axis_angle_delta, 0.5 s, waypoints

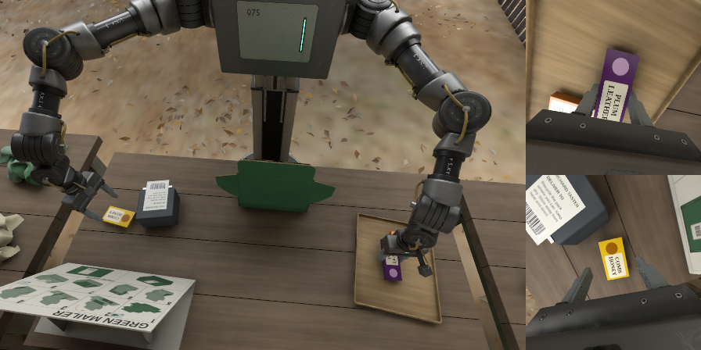R 555 -506 896, 4 26 -97, 99 -17 0, 78. L 613 421 829, 8 0 -100, 3 -100 0, 49. Base. Camera 889 28 1690, -54 -4 -84, -9 100 1

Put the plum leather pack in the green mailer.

right position: 0.0 0.0 0.0
left position: -7.8 -5.6 7.1; rotation: -0.03 -0.98 -0.18 2.4; gripper: 4.5
base: 0.0 0.0 0.0
